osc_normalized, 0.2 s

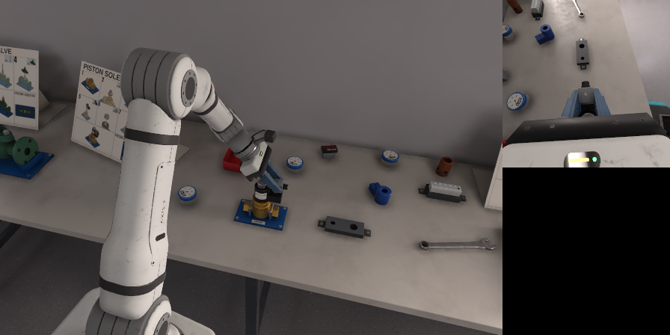R 575 -73 144, 11 -63 -77, -99 -17 0, 27. Base. Camera -113 -298 849, 68 30 -67, 41 -91 1

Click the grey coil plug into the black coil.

[-0.003, 0.013, -0.039, 0.000, 0.000, 0.000, 0.99, 0.000, 0.000, 0.000]
